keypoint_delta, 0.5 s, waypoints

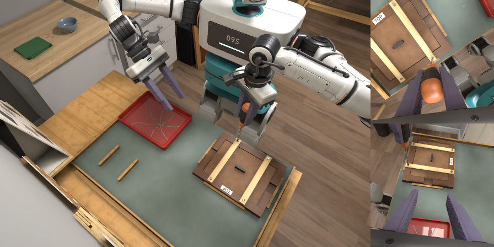R -47 571 508, 54 74 -40, -59 0 -80, 54. L 179 615 471, 0 100 0, -46 0 89, 29. Base. Camera 798, -2 81 59, 100 2 0

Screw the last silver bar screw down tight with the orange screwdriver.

R500500500 L500494500507500469493500530 B500500500
